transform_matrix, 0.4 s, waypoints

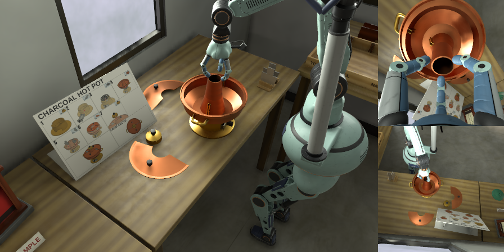R 353 177 1105, 0 1 -100, -24 97 1, 53, tips 0 -33 147, 30 17 147, -30 18 147. Base. Camera -180 1103 1888, 41 -57 -71, -81 -59 0
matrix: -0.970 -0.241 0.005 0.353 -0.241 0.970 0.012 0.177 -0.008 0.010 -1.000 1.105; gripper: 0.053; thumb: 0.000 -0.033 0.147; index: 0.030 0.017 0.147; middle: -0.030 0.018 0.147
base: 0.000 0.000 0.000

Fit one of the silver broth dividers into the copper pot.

matrix: -0.972 0.235 -0.020 0.340 0.235 0.972 0.005 0.124 0.020 0.000 -1.000 1.123; gripper: 0.031; thumb: 0.000 -0.023 0.147; index: 0.021 0.013 0.146; middle: -0.021 0.012 0.147
